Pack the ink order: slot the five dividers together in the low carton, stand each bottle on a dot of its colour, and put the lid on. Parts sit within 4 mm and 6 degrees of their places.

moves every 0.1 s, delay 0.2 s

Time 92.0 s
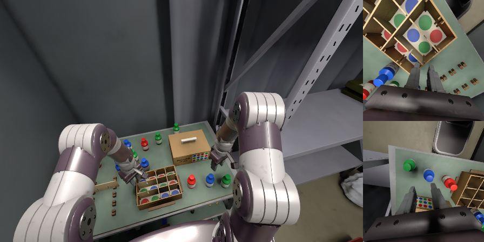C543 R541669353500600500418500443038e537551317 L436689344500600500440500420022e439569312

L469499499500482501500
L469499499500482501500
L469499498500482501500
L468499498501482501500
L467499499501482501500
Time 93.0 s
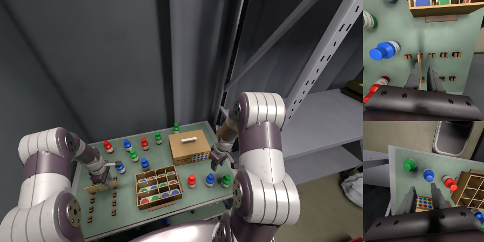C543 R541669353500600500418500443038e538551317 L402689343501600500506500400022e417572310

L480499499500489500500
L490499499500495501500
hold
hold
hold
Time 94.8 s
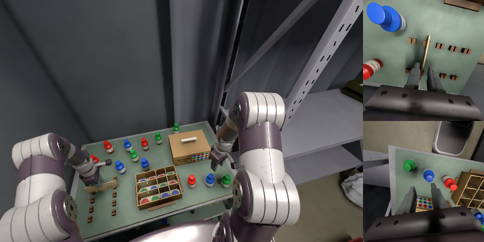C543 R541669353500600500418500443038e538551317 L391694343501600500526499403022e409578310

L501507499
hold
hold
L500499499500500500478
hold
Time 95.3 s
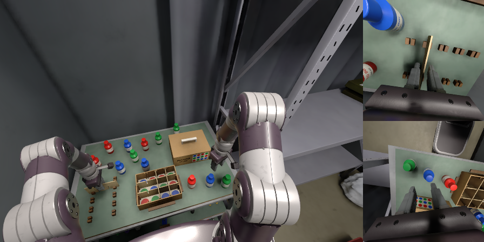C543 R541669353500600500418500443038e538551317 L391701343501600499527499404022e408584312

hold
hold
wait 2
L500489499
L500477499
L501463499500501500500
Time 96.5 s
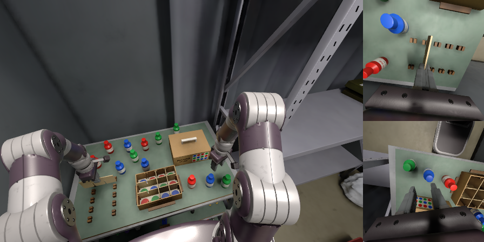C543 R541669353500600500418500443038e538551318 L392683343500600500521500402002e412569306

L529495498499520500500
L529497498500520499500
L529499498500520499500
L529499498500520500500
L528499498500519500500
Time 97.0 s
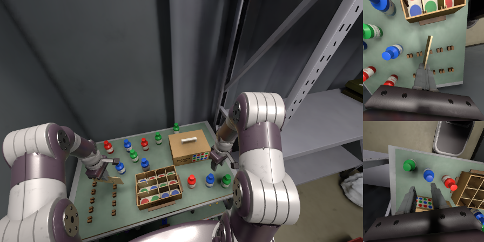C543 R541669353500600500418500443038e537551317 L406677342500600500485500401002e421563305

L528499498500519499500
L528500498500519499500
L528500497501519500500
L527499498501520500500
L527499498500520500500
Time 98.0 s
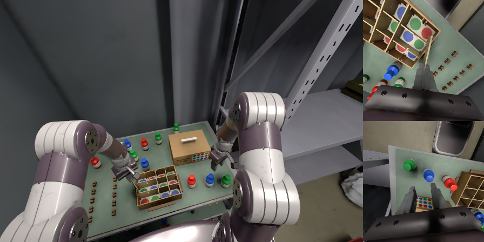C543 R541669353500600500418500443038e537551318 L436677341500600500422500438002e439560305

L526503497500518499500
L521506498500516499500
L514508499500513500500
L507505499500508500500
L502501499
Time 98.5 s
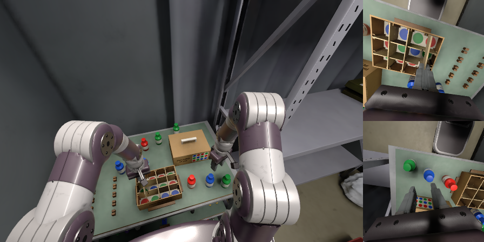C543 R541669353500600500418500443038e537551318 L449679340500600500405500468002e447561306

hold
hold
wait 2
L499500499
hold
L499499499
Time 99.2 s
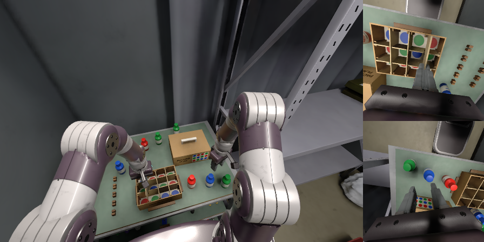C543 R541669353500600500418500443038e537551318 L451680340500600500403500475002e448562306

hold
hold
L500502499500499500500
L500506500500499499500
L500510500
L499513499
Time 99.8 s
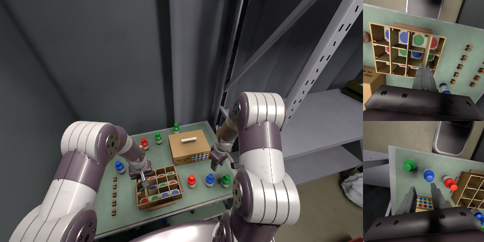C543 R541669353500600500418500443038e537551318 L451681340500600500403500474002e448562307

Re500500499 L499519498500500500500e501513514
L500525499
L500528498
L499528499
L499521499
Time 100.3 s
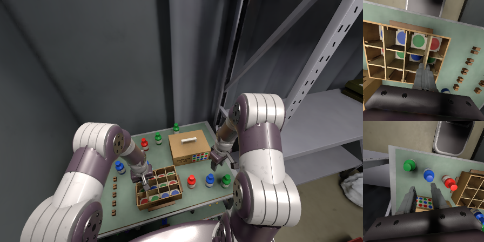C543 R541669353500600500418500443038e537552317 L451690341501600499403500474002e448569312

L499514498
L499507498
hold
hold
hold
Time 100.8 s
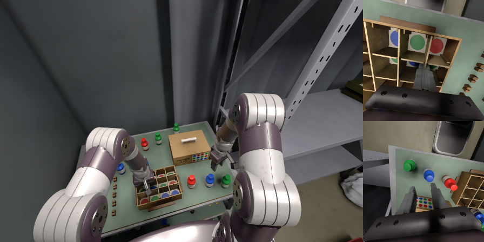C543 R541669353500600500418500443038e537552317 L451700341501600499403501474002e448577317

L499501499500500500513
L499499499
L499490499500502500500
L500480499501504500500
L499471502501506500500
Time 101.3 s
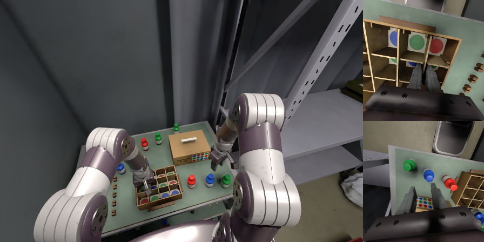C543 R541669353500600500418500443038e537552317 L451700340501600499403501474015e449577317

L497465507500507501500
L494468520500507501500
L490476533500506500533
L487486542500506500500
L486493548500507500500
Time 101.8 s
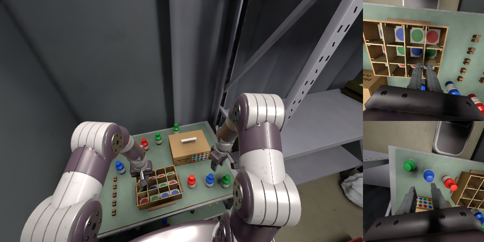C543 R541669353500600500418500443038e537552318 L449685347500600500401500486016e447567312

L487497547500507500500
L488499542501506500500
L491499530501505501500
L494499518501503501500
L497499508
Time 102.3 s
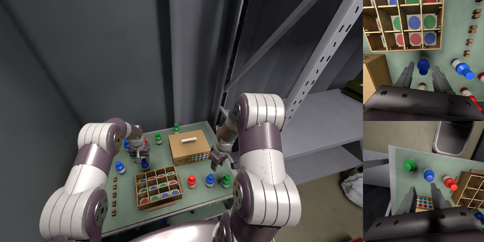C543 R541669353500600500418500443038e537552317 L443682370500600499400500497048e443576319

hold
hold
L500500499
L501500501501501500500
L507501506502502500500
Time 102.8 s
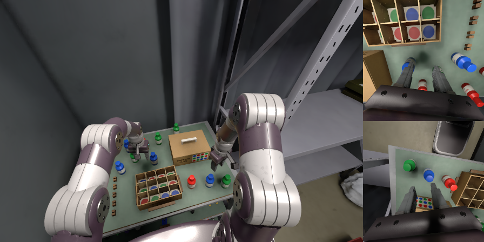C543 R541669353500600500418500443038e537552317 L442682374500600500400500499048e442579322

L515502513504503500500
L522504520506505499500
L525506524506506499500
L520511518504504500500
L511516509502502500500
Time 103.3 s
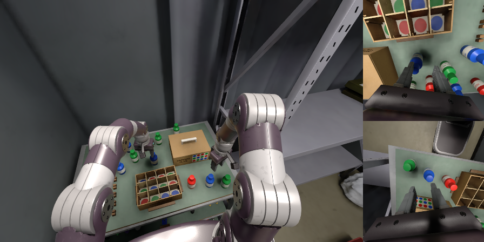C543 R541669353500600500418500443038e537552317 L449684381500600506400500505048e446582323

L503518502
L500516500
L499509499
hold
hold
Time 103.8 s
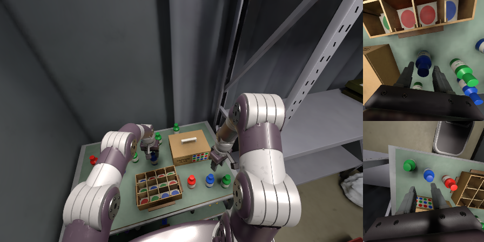C543 R541669353500600500418500443038e537552317 L454693385501600508400500508048e449592326

L500499499501500500475
hold
hold
hold
hold
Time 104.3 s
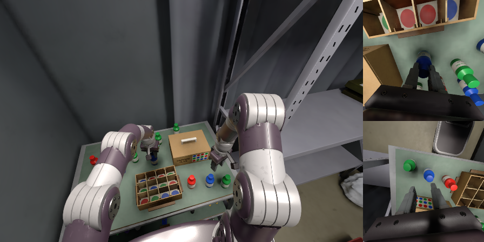C543 R541669353500600500418500443038e537552317 L454693386501600509400500508026e449592326

L499500499500500500495
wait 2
L500491498
L500481497
L502469493500501500500
L504461486
L509461476500502500500
L513467466499504500500
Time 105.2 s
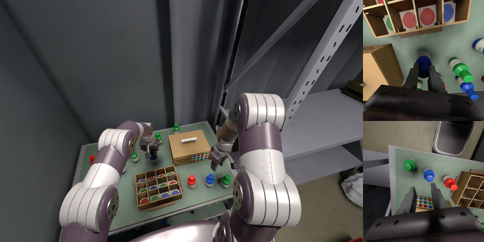C543 R541669353500600500418500443038e537552317 L454686384501600509400500509026e449585324

L516477458499505500500
L517486454499506500500
L518493452499507500500
L518497451499507500500
L518499451499507499500
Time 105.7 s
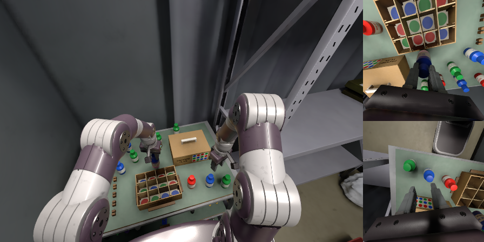C543 R541669353500600500418500443038e537552317 L461671367501600510401499516026e452565312

L518500452499508499500
L517500455499509500500
L515501459499508500500
L511502469500506500500
L507502480500504500500
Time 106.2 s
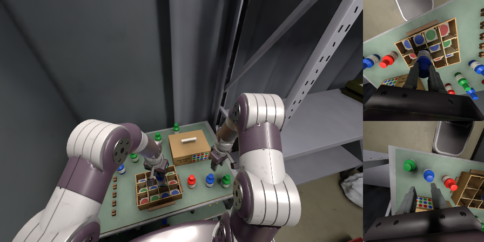C543 R541669353500600500418500443038e537552317 L471671342502600509405500530026e458556299

L504501490
hold
hold
hold
L499502500
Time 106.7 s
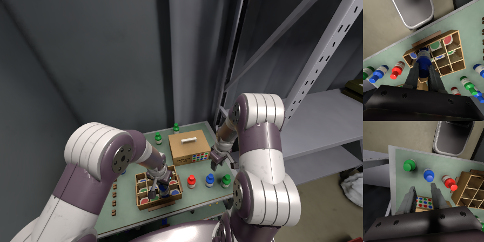C543 R541669353500600500418500443038e537552318 L474672333503600508407500536026e460554295

L498506500
L498511500
L499517500
L500524499
L500529499
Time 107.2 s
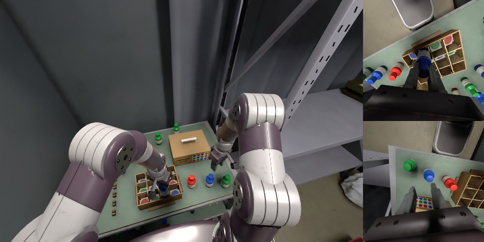C543 R541669353500600500418500443038e537552318 L474675333503600508407500536026e460556298

L499529498
L499524498
L499516498
L500508499
L500503499
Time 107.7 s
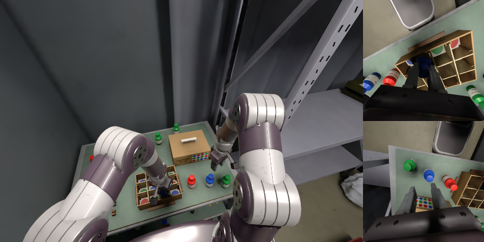C543 R541669353500600500418500443038e537552317 L474690333503600508407500536026e463567305

hold
hold
L499501499499500500512
L499499499
L499490499
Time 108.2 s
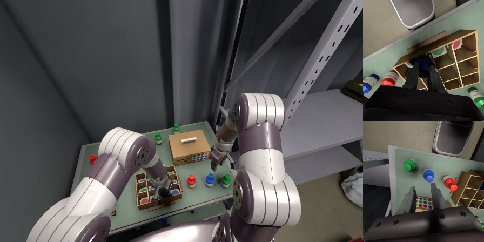C543 R541669353500600500418500443038e537552318 L474692333503600509407500536026e464569306

L499481499
L496481500501499500500
L490485503500497500500
L477489512500492500500
L463492519500487500510
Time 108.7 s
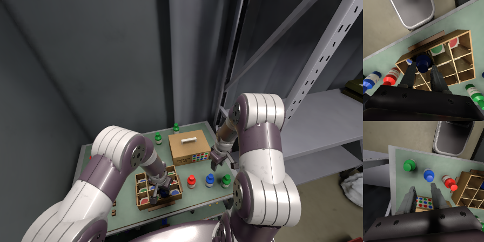C543 R541669353500600500418500443038e537552317 L473686333503600508406500535038e462564304

L454495524500484500500
L450496525500484500500
L448497526500484500500
L448498527501484501500
L449499526501485501500
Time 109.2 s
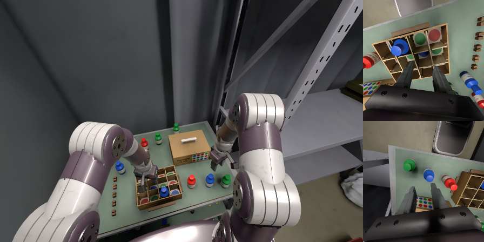C543 R541669353500600500418500443038e537552317 L454683344502600508401501513048e450563307

L448500527500486501500
L448500527500487501500
L448499527501488501500
L451499525501489501500
L455499523500491501500
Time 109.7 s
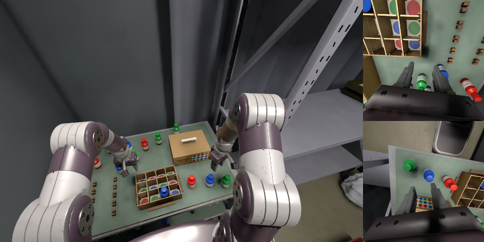C543 R541669353500600500418500443038e537552317 L427682359500600508401501486048e434569313

L465499518500493501500
L478500511501496501500
L489500505501498501500
hold
hold
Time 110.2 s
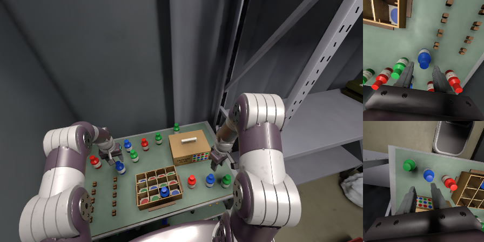C543 R541669353500600500418500443038e538552317 L407682370498600508404500472048e423577317

hold
hold
hold
L501505499
L502512499
L502516499
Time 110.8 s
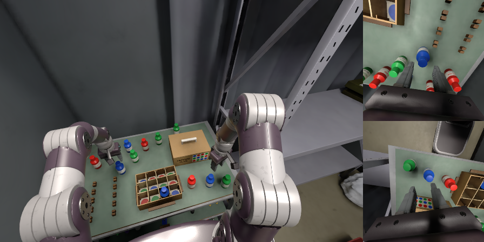C543 R541669353500600500418500443038e537552317 L406682370497600508404500471048e423577317

L501517498
L501516498
L500512499
L500506499
hold
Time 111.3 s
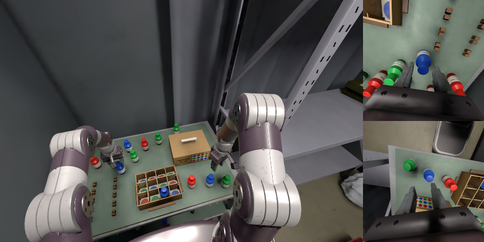C543 R541669353500600500418500443038e537552317 L407691370497600508404500471048e422583319

hold
L500499499500500500475
hold
hold
L500500499500500500495
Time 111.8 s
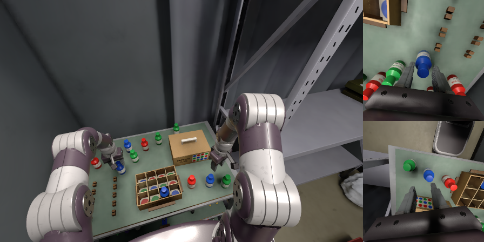C543 R541669353500600500418500443038e537552317 L407693370497600508404500471030e422584320

hold
hold
L500490499
L502479498
L506465496500501500500
L513456492500503500500
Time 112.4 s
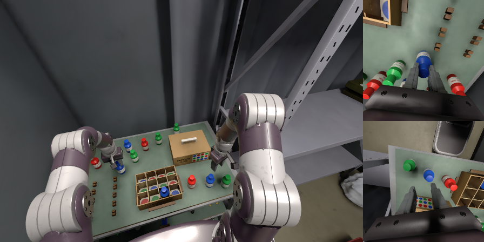C543 R541669353500600500418500443038e538552317 L407689370497600508404500471026e423581318

L524458486500505500500
L535467480500507500500
L543480477500509499500
L546491475499510499500
L546498475499511500500
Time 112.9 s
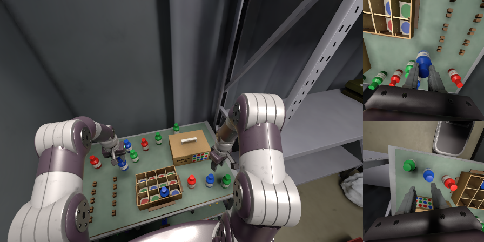C543 R541669353500600500418500443038e537552317 L419671364498600510402500480026e429566311

L543501476499511500500
L532503482500509499500
L520503488500506499500
L509502494
L502500498
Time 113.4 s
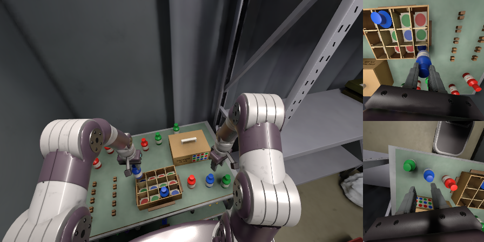C543 R541669353500600500418500443038e537552317 L439672353499600509400500497026e440559305

hold
hold
L500502498
L500507498
L500512499
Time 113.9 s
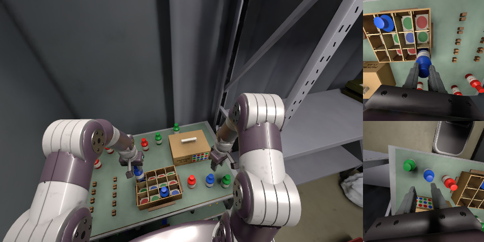C543 R541669353500600500418500443038e537552317 L441673352500600509400500499026e442559305

L500517500
L500523499
L500529498
L500529499
L500525499
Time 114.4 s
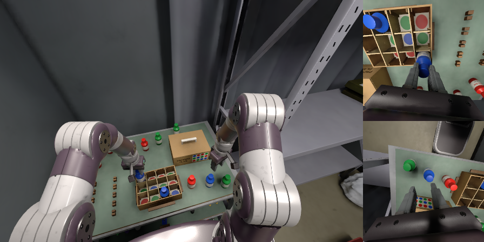C543 R541669353500600500418500443038e537552317 L441682352500600508400500499026e442564309

L500516498
L500508498
hold
L499502499
L499502499
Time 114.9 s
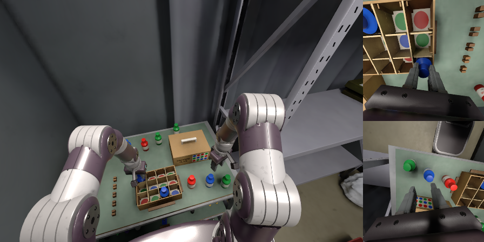C543 R541669353500600500418500443038e537552317 L441692352500600509400500498026e442572314

hold
L499503499500500500512
L499502499
L500498499
L500488498
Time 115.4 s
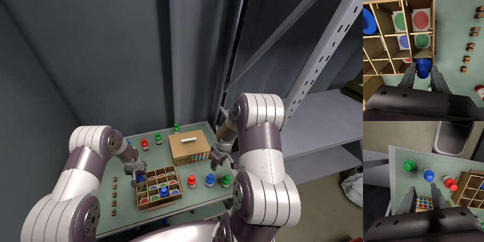C543 R541669353500600500418500443038e537552318 L441693352500600509400500499038e442573315

L499481499501500500500
L496479505502499500500
L492481515502498500500
L485486529502497500500
L479491541502495500510
